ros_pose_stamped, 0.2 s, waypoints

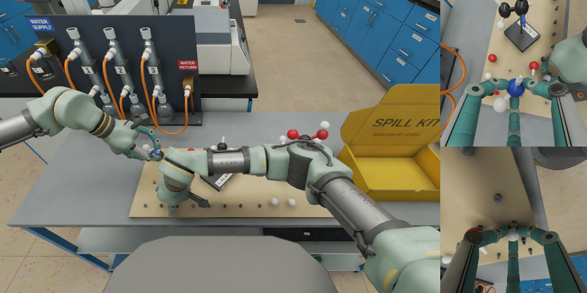R 406 154 790, 12 27 -96, -59 79 15, 18, tips 0 -18 146, 14 8 146, -14 7 146. L 500 202 911, 18 -51 -84, -81 -57 17, 25, tips 0 25 146, 17 -8 144, -17 -8 145. Base. Head 0 48. Camera 105 3 1386, 66 0 -75, 0 -100 0
right_pose: {position: {x: 0.4057, y: 0.1542, z: 0.7896}, orientation: {x: -0.304, y: 0.941, z: 0.110, w: 0.100}}
right_gripper: {position: 0.0176}
right_thumb: {thumb_x: 0.0000, thumb_y: -0.0185, thumb_z: 0.1458}
right_index: {index_x: 0.0143, index_y: 0.0081, index_z: 0.1460}
right_middle: {middle_x: -0.0138, middle_y: 0.0072, middle_z: 0.1463}
left_pose: {position: {x: 0.4997, y: 0.2021, z: 0.9110}, orientation: {x: 0.862, y: -0.422, z: 0.198, w: 0.197}}
left_gripper: {position: 0.0252}
left_thumb: {thumb_x: 0.0000, thumb_y: 0.0249, thumb_z: 0.1465}
left_index: {index_x: 0.0166, index_y: -0.0078, index_z: 0.1442}
left_middle: {middle_x: -0.0169, middle_y: -0.0079, middle_z: 0.1452}
base: {forward: 0.0000, left: 0.0000, turn_left: 0.000}
head: {pan: 0.001, tilt: 0.839}

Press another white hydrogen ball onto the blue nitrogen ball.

right_pose: {position: {x: 0.4059, y: 0.1543, z: 0.7995}, orientation: {x: -0.300, y: 0.942, z: 0.114, w: 0.099}}
right_gripper: {position: 0.0029}
right_thumb: {thumb_x: 0.0000, thumb_y: -0.0100, thumb_z: 0.1418}
right_index: {index_x: 0.0032, index_y: 0.0012, index_z: 0.1399}
right_middle: {middle_x: -0.0015, middle_y: 0.0005, middle_z: 0.1393}
left_pose: {position: {x: 0.5000, y: 0.2017, z: 0.9109}, orientation: {x: 0.864, y: -0.419, z: 0.200, w: 0.195}}
left_gripper: {position: 0.0097}
left_thumb: {thumb_x: 0.0000, thumb_y: -0.0001, thumb_z: 0.1348}
left_index: {index_x: -0.0114, index_y: 0.0069, index_z: 0.1242}
left_middle: {middle_x: 0.0116, middle_y: 0.0094, middle_z: 0.1230}
base: {forward: 0.0000, left: 0.0001, turn_left: 0.000}
